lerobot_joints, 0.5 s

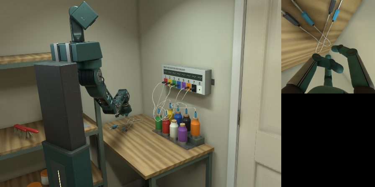R joints -23 38 64 -4 -94 -28, 635 269 114, 52 49 -70, 38 60 71, 29, tips 0 29 106, 17 10 152, -18 10 152. Torso joints 716. Base. Camera -727 -948 755, 77 59 -25, 60 -80 -5
{"j1.pos": -23.2, "j2.pos": 38.3, "j3.pos": 63.8, "j4.pos": -4.0, "j5.pos": -94.0, "j6.pos": -28.3, "grip.pos": 20, "thumb_x.pos": 0.0, "thumb_y.pos": 29.2, "thumb_z.pos": 105.9, "index_x.pos": 16.9, "index_y.pos": 9.8, "index_z.pos": 152.4, "middle_x.pos": -17.5, "middle_y.pos": 10.1, "middle_z.pos": 152.2, "t1.pos": 715.8, "forward.pos": 0.0, "left.pos": 0.0, "turn_left.pos": 0.0}

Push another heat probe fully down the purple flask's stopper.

{"j1.pos": -27.0, "j2.pos": 40.6, "j3.pos": 50.9, "j4.pos": -0.2, "j5.pos": -95.1, "j6.pos": -3.5, "grip.pos": 20, "thumb_x.pos": 0.0, "thumb_y.pos": 29.1, "thumb_z.pos": 106.0, "index_x.pos": 17.5, "index_y.pos": 9.8, "index_z.pos": 152.4, "middle_x.pos": -18.1, "middle_y.pos": 10.2, "middle_z.pos": 152.0, "t1.pos": 715.8, "forward.pos": 0.0, "left.pos": 0.0, "turn_left.pos": 0.0}
